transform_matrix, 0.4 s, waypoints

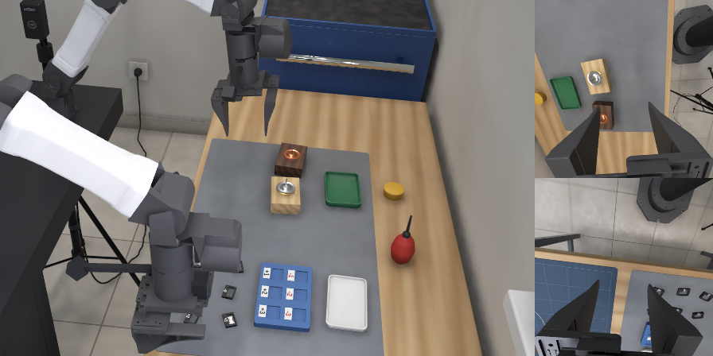R 398 -298 79, 2 1 -100, -4 100 1, 75. L 495 160 148, 13 -3 -99, -99 1 -13, 75. Camera 585 -924 853, -3 80 -60, 99 8 6
right matrix: -0.999 -0.037 0.017 0.398 -0.037 0.999 0.009 -0.298 -0.017 0.008 -1.000 0.079; gripper: 0.075
left matrix: -0.017 -0.991 0.133 0.495 -0.999 0.013 -0.032 0.160 0.030 -0.133 -0.991 0.148; gripper: 0.075

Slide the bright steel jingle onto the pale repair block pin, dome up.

done
